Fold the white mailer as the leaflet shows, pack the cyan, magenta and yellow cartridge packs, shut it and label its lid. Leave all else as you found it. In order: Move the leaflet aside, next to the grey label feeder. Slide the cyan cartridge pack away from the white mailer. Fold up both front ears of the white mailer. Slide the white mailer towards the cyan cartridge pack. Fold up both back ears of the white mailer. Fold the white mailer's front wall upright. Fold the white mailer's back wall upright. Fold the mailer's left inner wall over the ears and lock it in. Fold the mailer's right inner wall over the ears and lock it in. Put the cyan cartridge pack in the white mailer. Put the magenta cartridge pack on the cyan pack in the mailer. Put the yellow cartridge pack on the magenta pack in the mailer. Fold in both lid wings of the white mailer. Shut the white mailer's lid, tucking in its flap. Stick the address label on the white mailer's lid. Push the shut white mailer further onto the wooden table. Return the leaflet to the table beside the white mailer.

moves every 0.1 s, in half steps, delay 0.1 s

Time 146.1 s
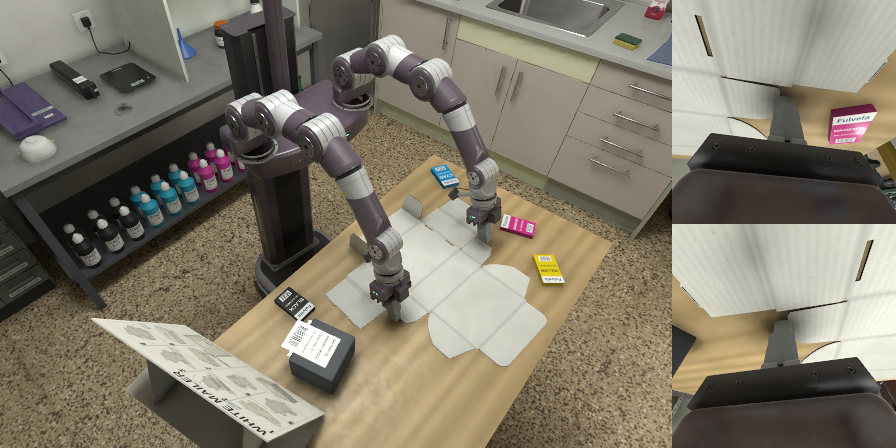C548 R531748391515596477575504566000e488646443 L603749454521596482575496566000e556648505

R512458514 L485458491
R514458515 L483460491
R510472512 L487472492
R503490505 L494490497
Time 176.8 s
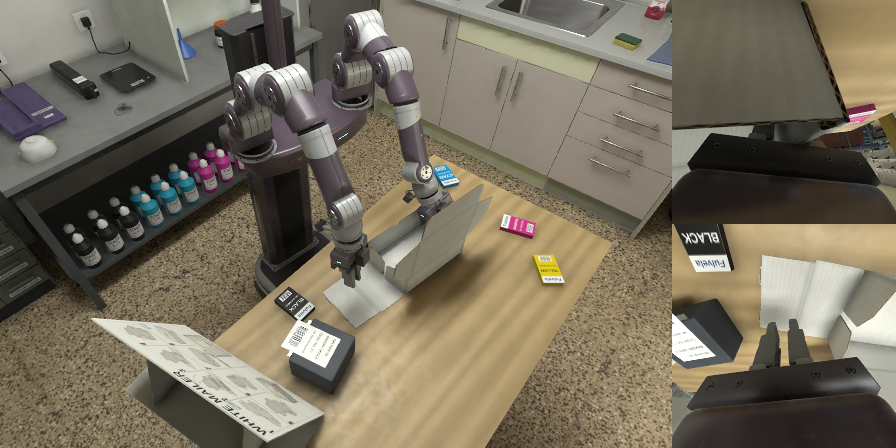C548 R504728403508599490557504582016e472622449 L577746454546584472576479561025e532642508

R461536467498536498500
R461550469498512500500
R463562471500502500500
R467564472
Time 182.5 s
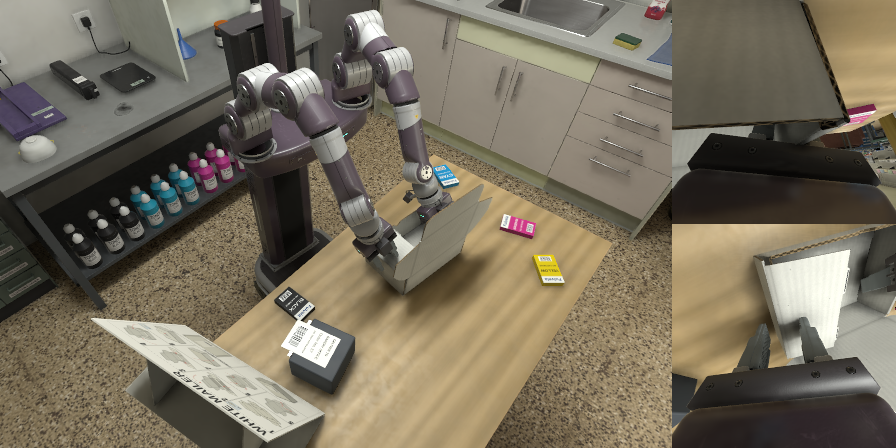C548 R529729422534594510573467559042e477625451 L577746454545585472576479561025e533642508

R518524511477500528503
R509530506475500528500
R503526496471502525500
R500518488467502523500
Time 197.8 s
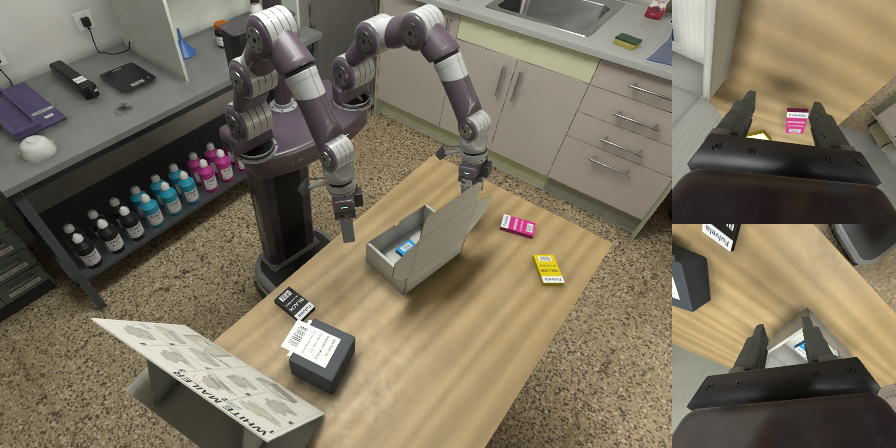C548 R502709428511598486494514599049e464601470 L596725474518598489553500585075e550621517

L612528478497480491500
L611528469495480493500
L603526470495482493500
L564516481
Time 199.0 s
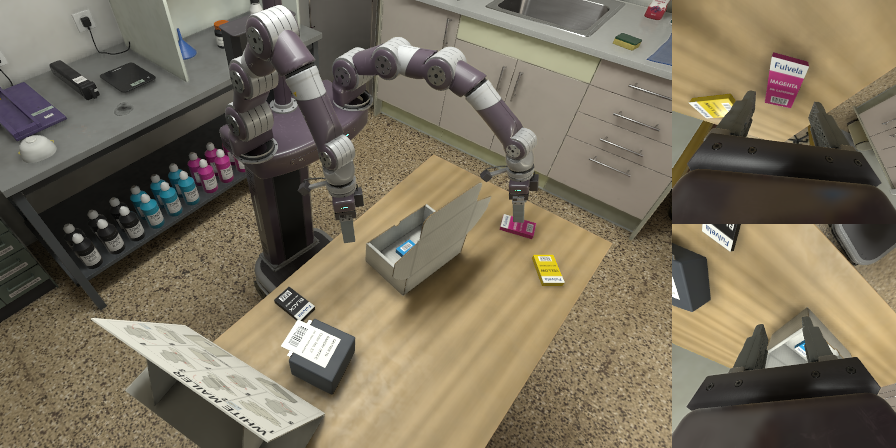C548 R502709428511598486494514599049e464601470 L629735468526596490536500593075e566646512

L503554494498508500496
L503540496
L502524498500502498496
L500510500
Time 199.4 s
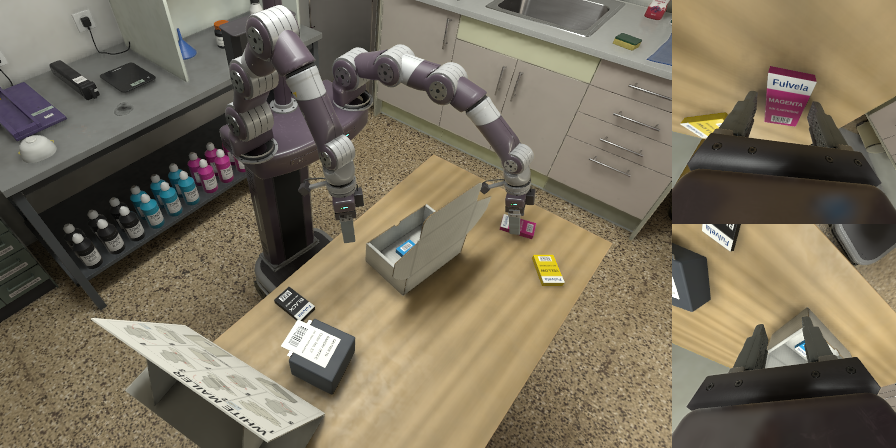C548 R502709428511598486494514599049e464601470 L630747466525596489541500591071e569655511

L498504502500500500496
hold
L498498502498500500496
hold
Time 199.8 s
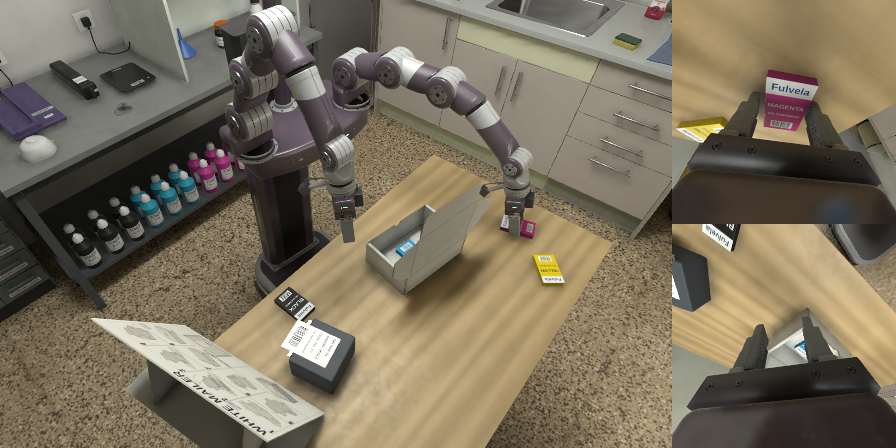C548 R502709428511598486494514599049e464601470 L630749466525596489542500591064e569657511

L498498502500500500496
hold
L498498502500500500496
hold
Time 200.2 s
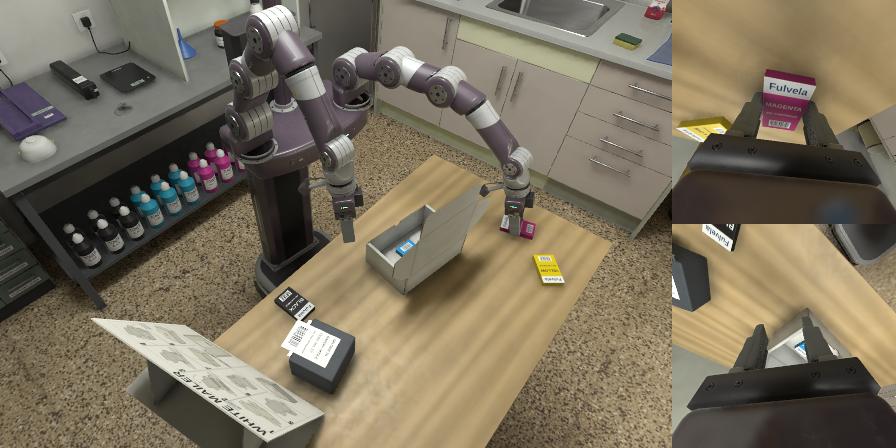C548 R502709428511598486494514599049e464601470 L630749466525596488542500591056e569657511

hold
hold
L498498502500500500496
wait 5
L496496501
hold
hold
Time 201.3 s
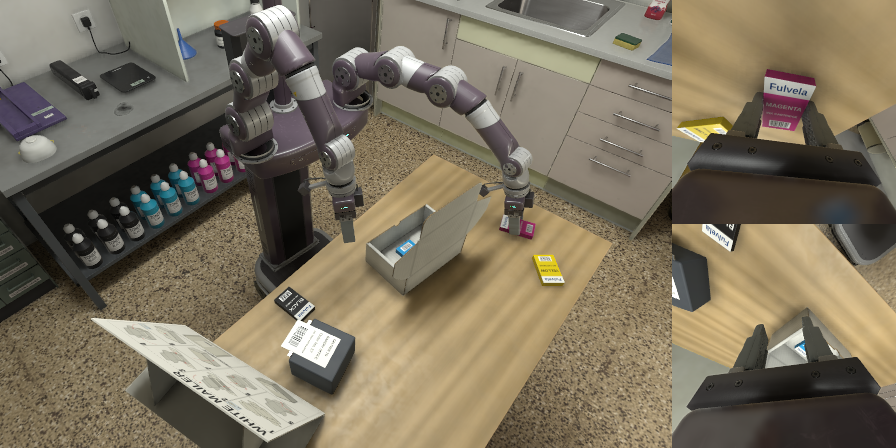C548 R502709428511598486494514599049e464601470 L629749466525596488542500591054e569657511

L498492502
L493462503
L484428507500502500500
L457414515500512500500
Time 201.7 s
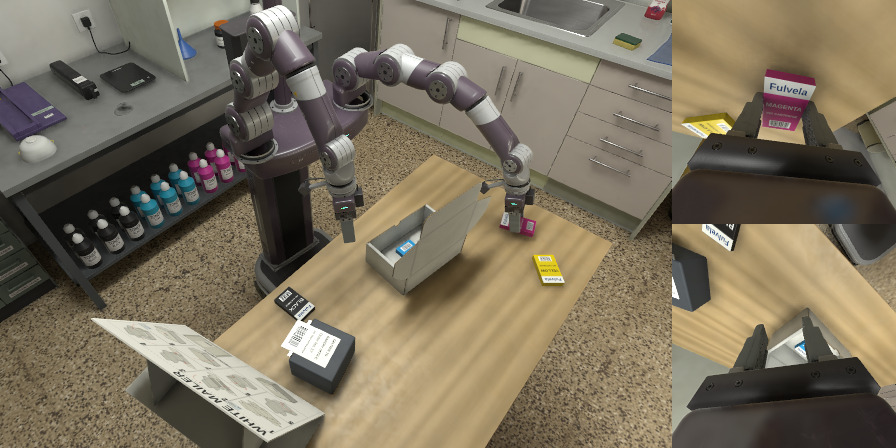C548 R503709428511598486494514599049e464601470 L629744467525596488542500591054e568654511

L427418523500522500500
Re502502498 L403422531502532500500e448380527
L388426535502538502500
L383434530502540502500
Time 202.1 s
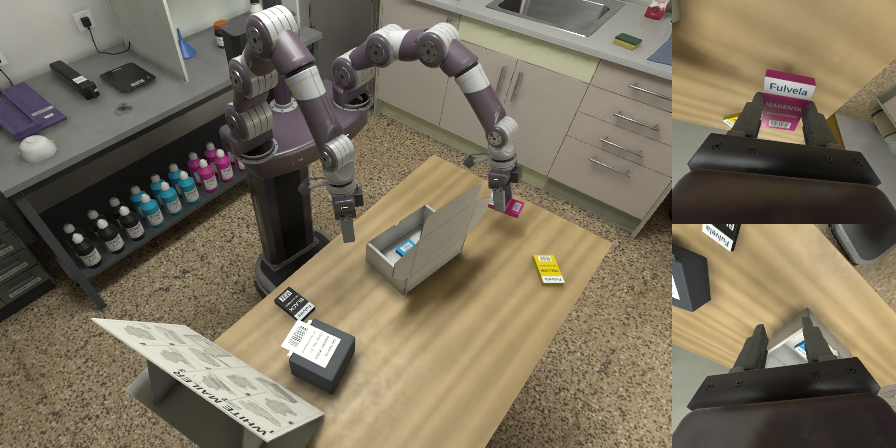C548 R502709428511598486494514599049e464601470 L613727472524596484558500582054e560631516

L385446518502538502500
L394468491502526502500
L403488464502512502500
L409506443
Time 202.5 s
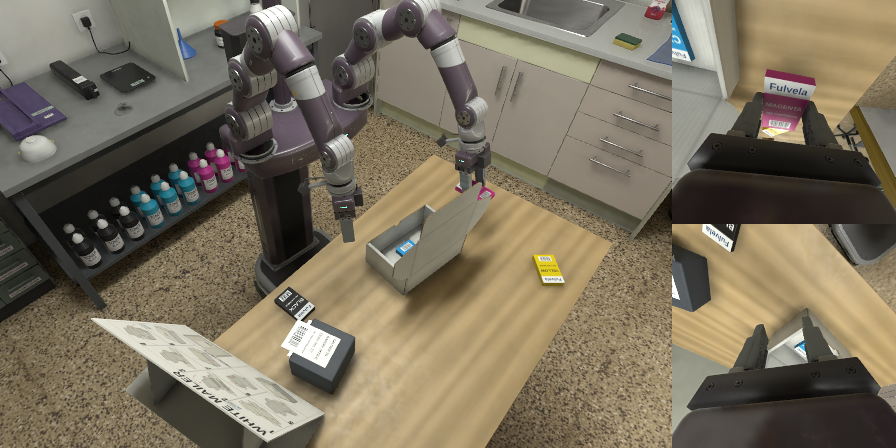C548 R502709428511598486494515599049e464601470 L591718473519596480574499567054e546614522

L410514433500504502500
L411516429
L411514429498504500500
L411514429498504500500
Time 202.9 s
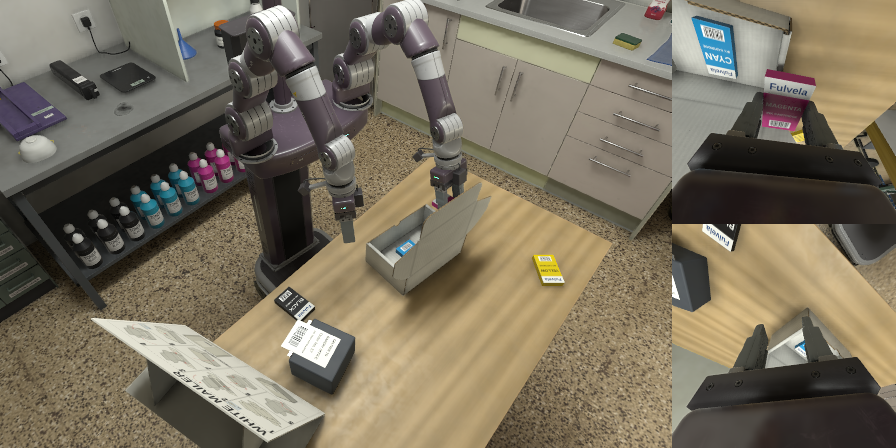C548 R502709428511598486494514599049e464601470 L572721458518596480575499566054e537615514

L411516429498504502500
L413516429500504502500
L419514432500504500500
L447508458498504500500
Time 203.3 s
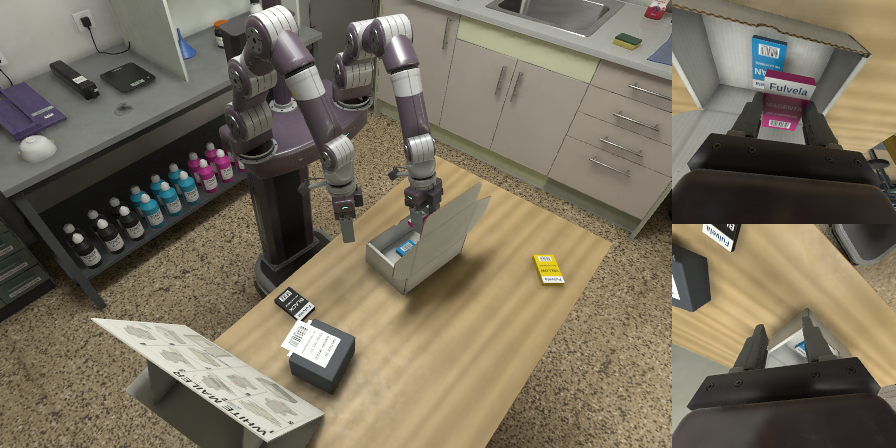C548 R502709428511598486494515599049e464601470 L554724444518596480577499564054e529619505

L478502486
hold
hold
hold
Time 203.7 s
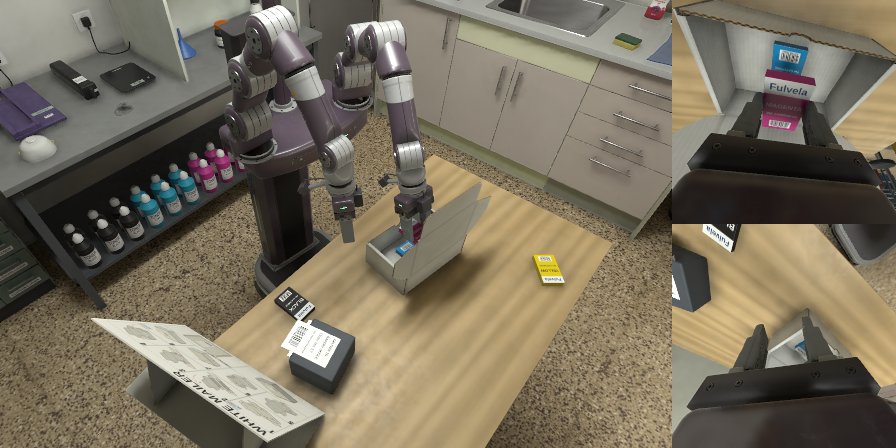C548 R502709428511598486494514599049e464601470 L550725440518596479578500563054e525622502

hold
hold
L500498500
hold
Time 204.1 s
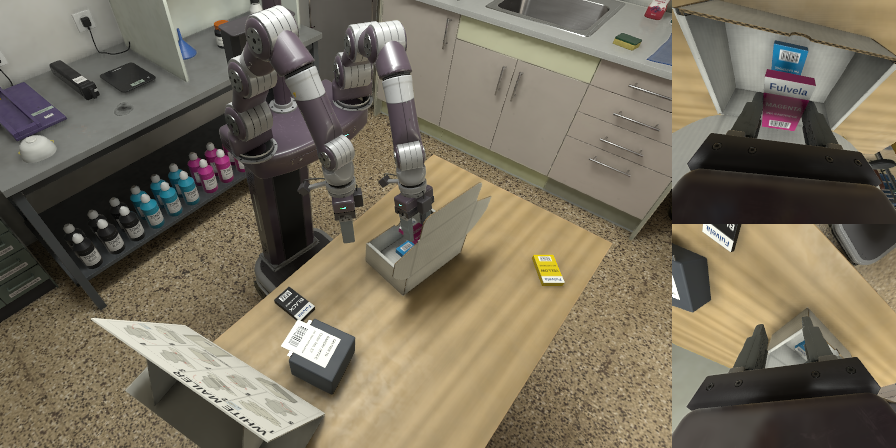C548 R502709428511598486494514599049e464601470 L550725440518596479578500563054e525622502

hold
hold
L499530504
L498560502
L498574500
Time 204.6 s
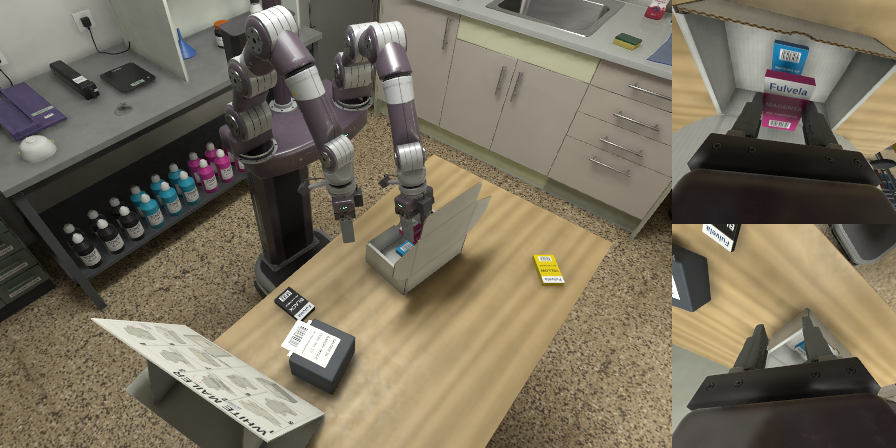C548 R502709428511598486494514599049e464601470 L550728440517596479578500563054e526623501

L498568500
L498552502
L499532504500500500514
L499514504
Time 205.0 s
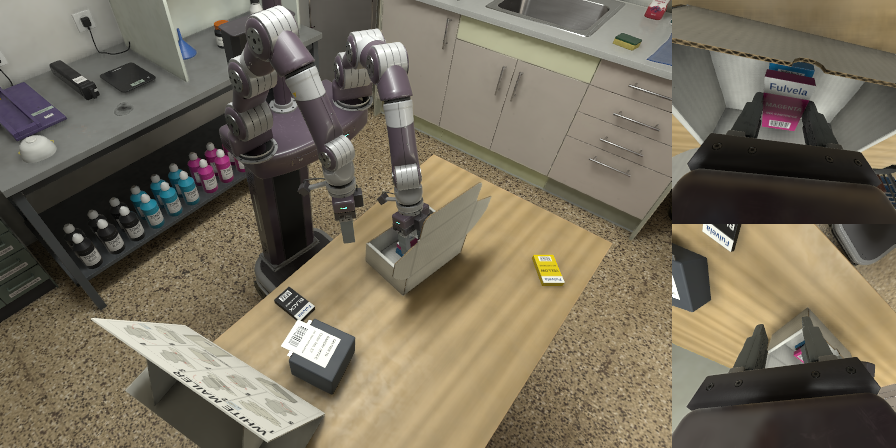C548 R502709428511598486494514599049e464601470 L549742439517596479578500563054e527632495

hold
hold
L500498502
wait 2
R476506518506526501500 L500460502
R455514535510552502500 L499420504
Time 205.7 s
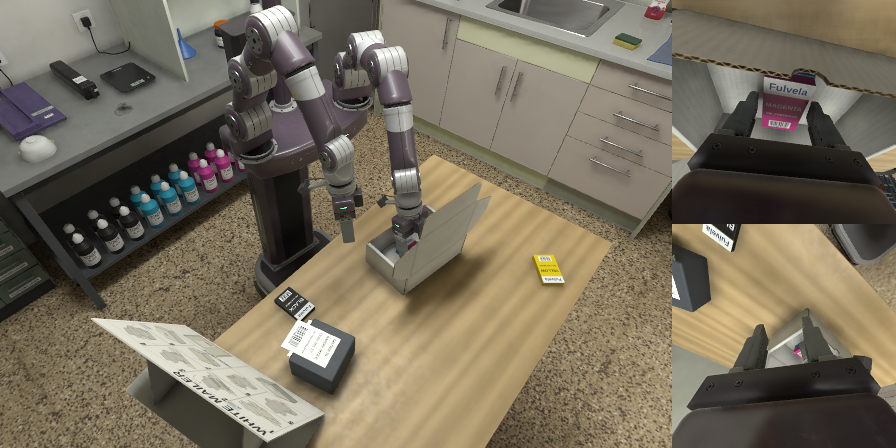C548 R502709428511598486494514599049e464601470 L549744440517596479578500563068e527634495

R444516543512562502500 L499408514
R444516543512562502500 L500420533500498500503
R446518541514562502500 L508444567502498502500
R448518541514562502500 L515468598
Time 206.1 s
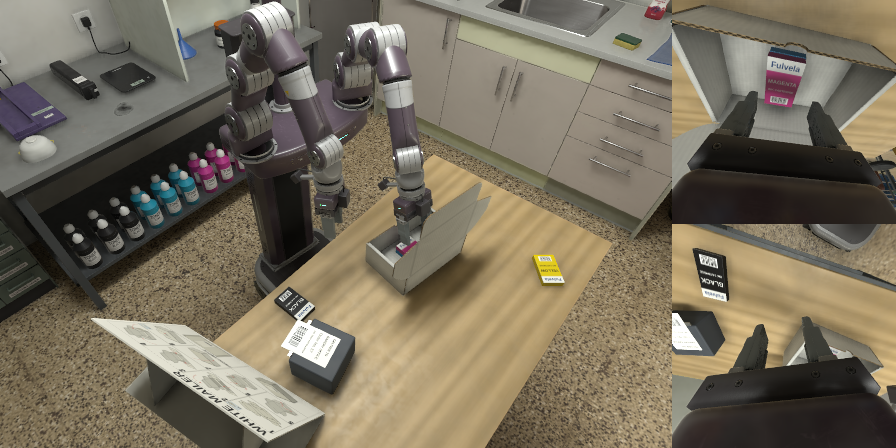C548 R492713435505599491534507594049e461600472 L550728442518596479578500563071e525622502

R447516543513562504500 L517482617504498503500
R452516542511558504500 L516484625
R469508525508536501500 L516484627506498503500
R488502510 L516486625506498503503
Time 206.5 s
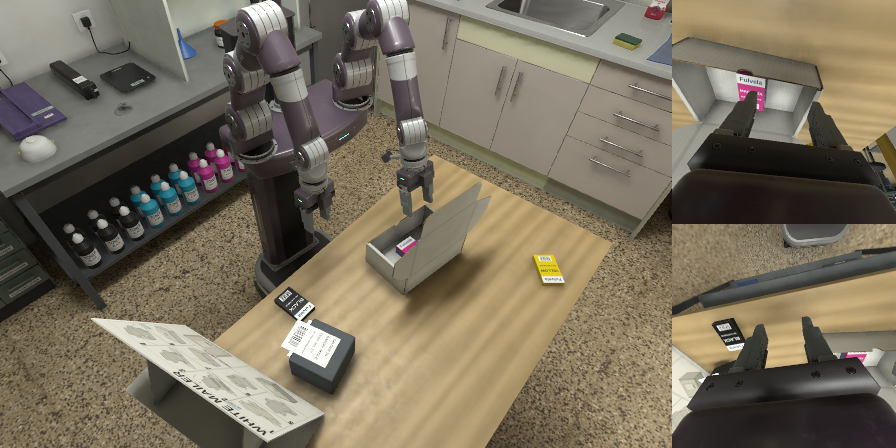C548 R481717444501600499572500570049e458599472 L553722464516597479577501564071e527611516

L516486623506498503500
L516486625506498503500
L516486627
L516486617504498501500
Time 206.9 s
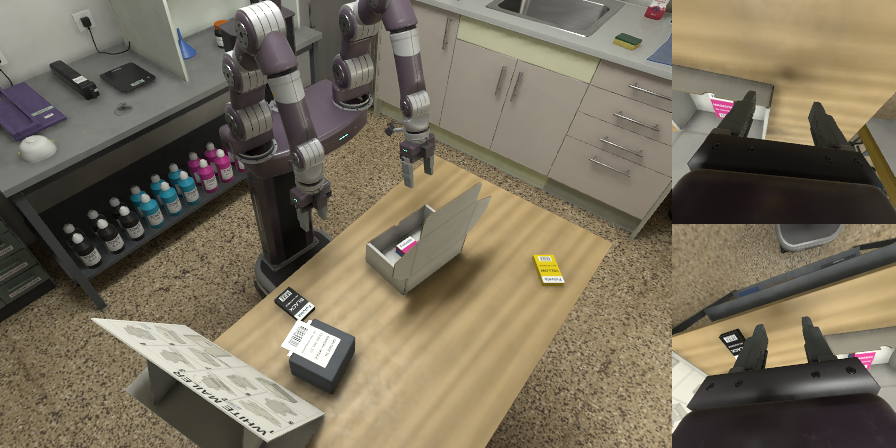C548 R480717445501600501575499566049e458599472 L556719490514597482576501565074e528603531

L509490577504498501500
hold
hold
hold
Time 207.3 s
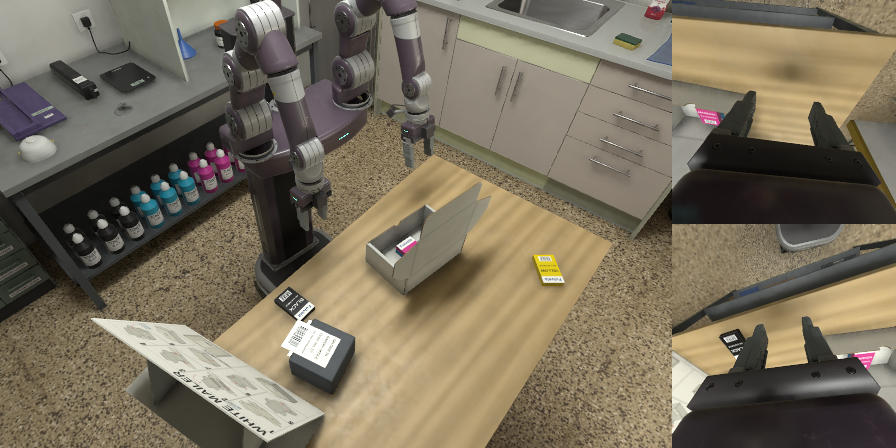C548 R479717445500600500575499566049e458599472 L558717506514598483576500565074e527599540

hold
B499501495
B498503486
B498506475
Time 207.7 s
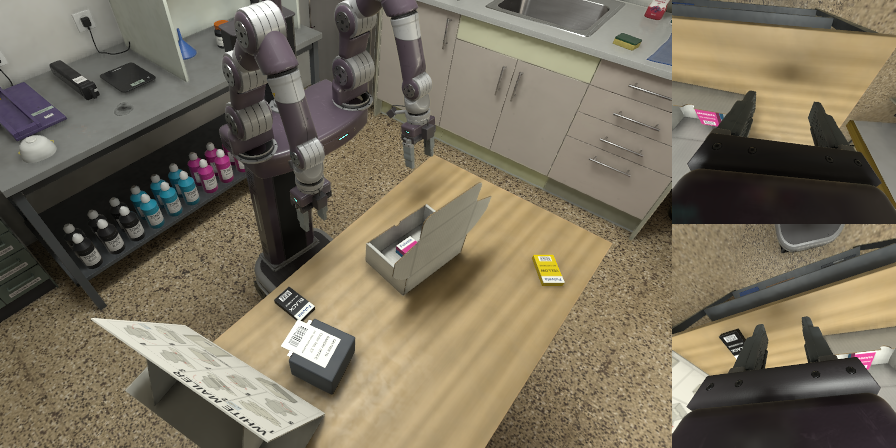C548 R479717445500600501576499565049e458599472 L559717505514598484576500565074e527599540

B497508464
B496510455
B495511446
B494513438
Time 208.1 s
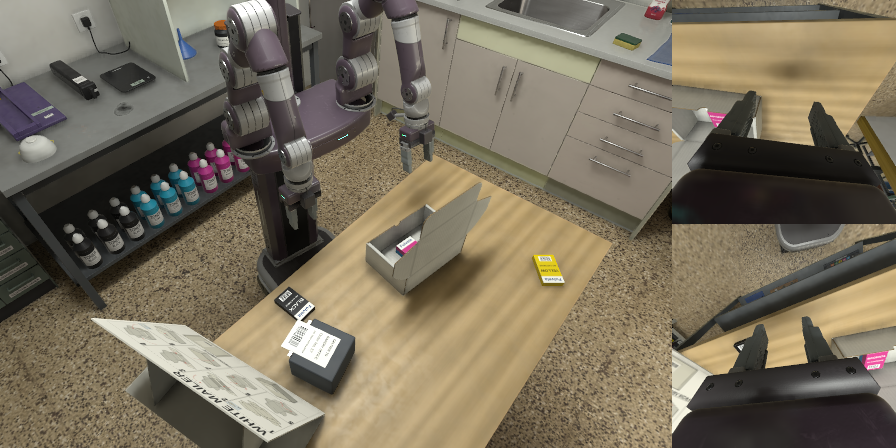C548 R471717447500600500582499558049e452599476 L556717499512598483582500557074e528599537

B493515432
B493516427
B493517423
B493518420
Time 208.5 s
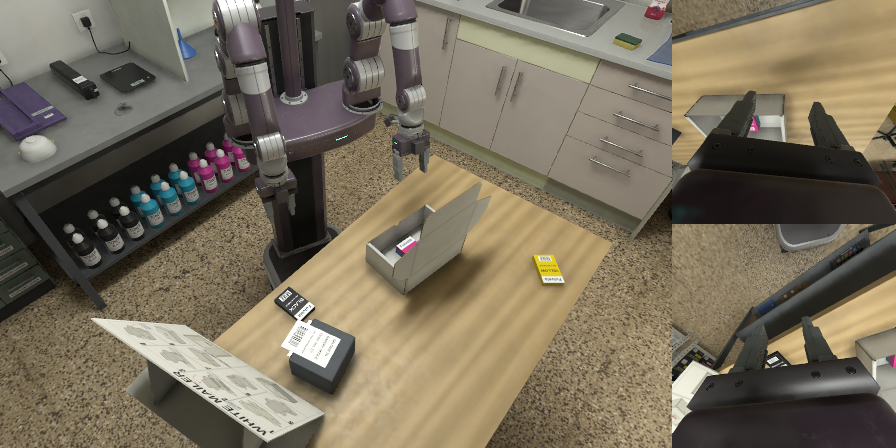C548 R455717453501600500591499541049e443599485 L549717488509598481592500540074e529599530

B492518418
B492518418
B493517420
B493517424
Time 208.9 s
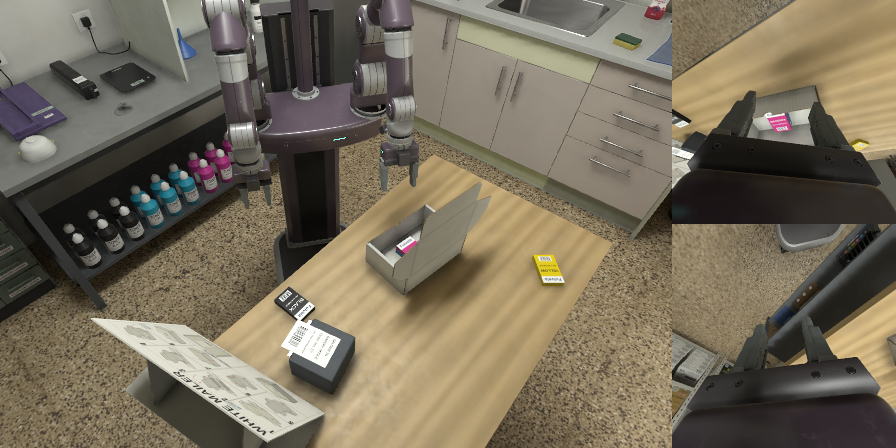C548 R439717465501600500598499518049e434599499 L538717476504598479599500517074e529599522

B493516428
B494515434
B495513440
B495511448
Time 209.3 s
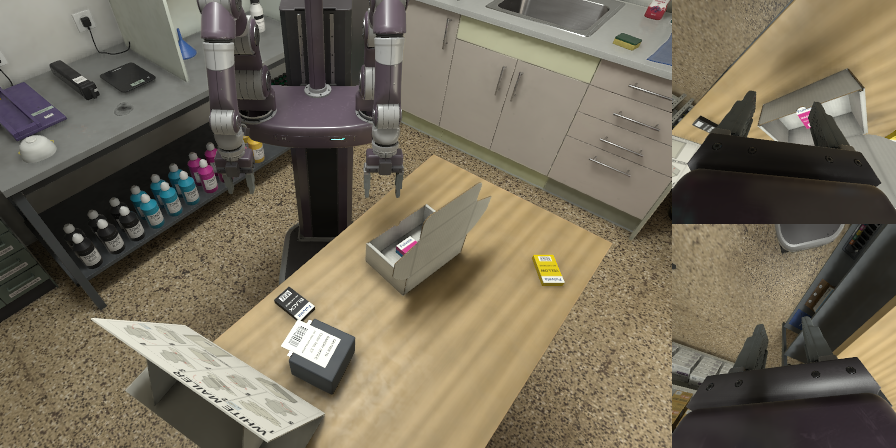C548 R427717478501600500600499496049e430599512 L526717468499598479600500496074e527599514

B495509457
B497507467
B498505477
B499503488
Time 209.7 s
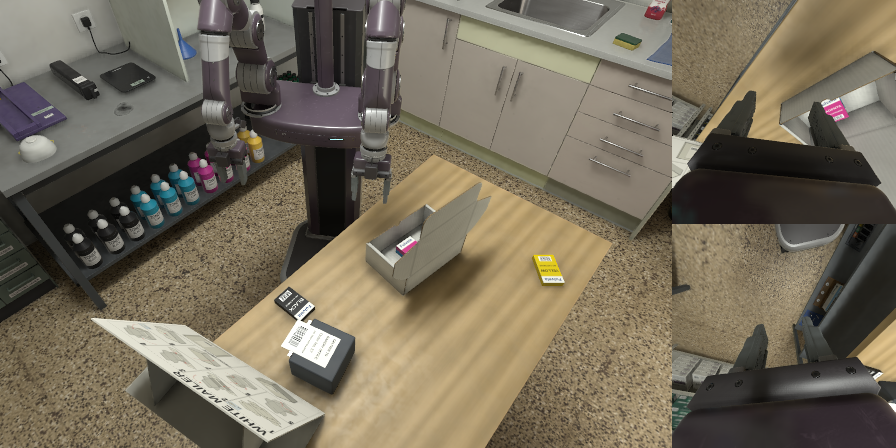C548 R421717487501600500599499483049e428599521 L518717464496598479598500482074e525599510

hold
hold
hold
hold
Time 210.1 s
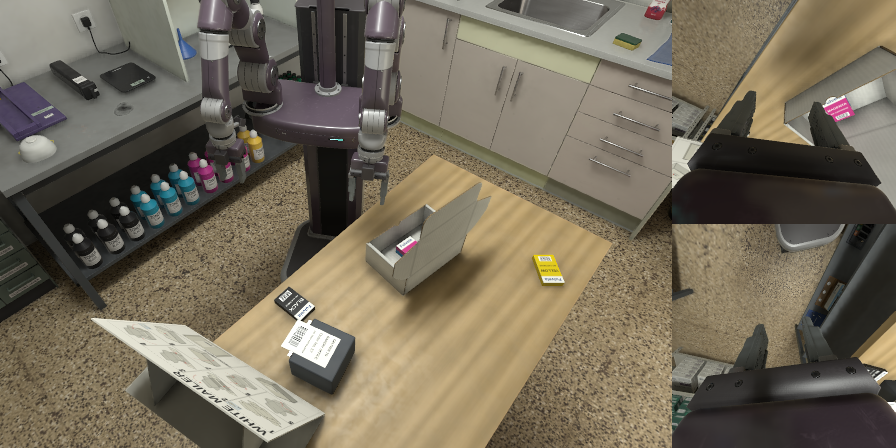C548 R420717489501600500598499481049e428599522 L517717463496598479598500480074e524599509

hold
L555502508498498502500
L609506514496496501500
L635508516494494501500
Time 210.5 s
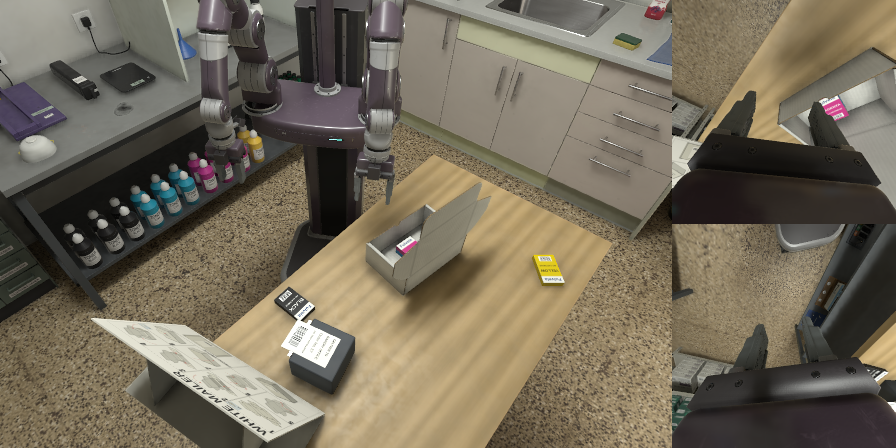C548 R420717489501600500598499481049e428599522 L524717464496598479598500481074e526599510

L637508517494494499500e551516521
L637508517494494499500e554512504
Re502502502 L635508516494496497500e557514498
Re500500498 L635510516494496497500e559520500
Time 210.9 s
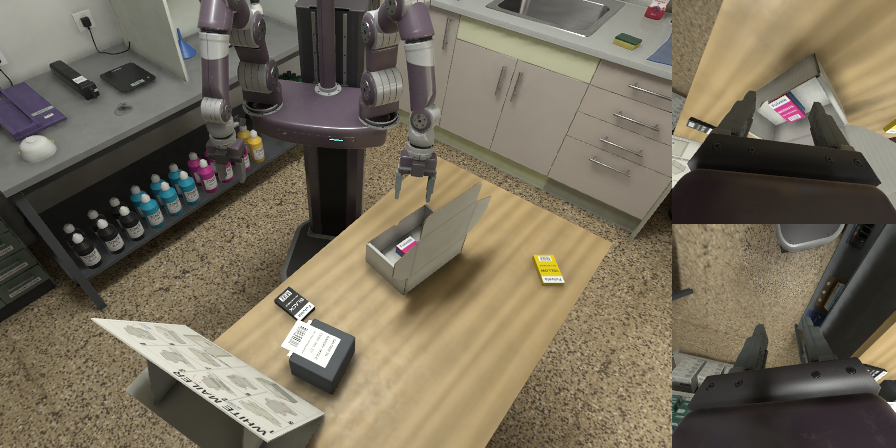C548 R420717489501600500598499481049e428599523 L552719467495597474599501485074e538603515

L637508517494494497500e563522499
L637508517494492497500
L637508517494494497500
L637508517494494497500
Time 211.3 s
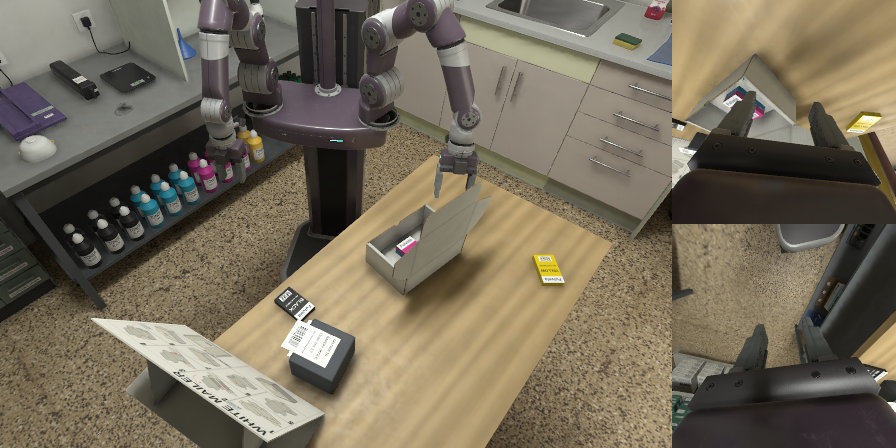C548 R420717489501600500598499481049e428600523 L581721471496595470599501489074e551608515

L634508514496494497500
L622508498496494497500
L608510475496494497500
L587514445494494497500
